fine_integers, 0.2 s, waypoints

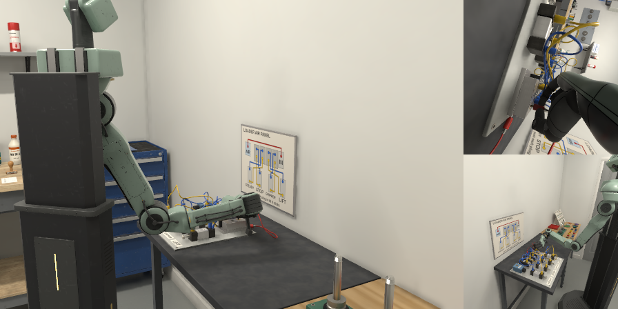R 513 -359 67, 90 -10 -42, 12 99 2, 0, tips 24 42 129, 26 68 131, 8 54 76, -14 51 67. Base. Camera -1187 -767 651, 95 24 -19, 25 -97 0
51296,-35900,6732,1355,19961,-602,20,2394,4173,12854,2613,6792,13141,821,5415,7564,-1351,5148,6743,0,0,0

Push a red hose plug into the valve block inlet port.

51373,-36029,6217,1362,19982,-598,0,2694,6273,11654,2913,4792,11841,823,5417,7556,-1354,5127,6774,12,1,-1
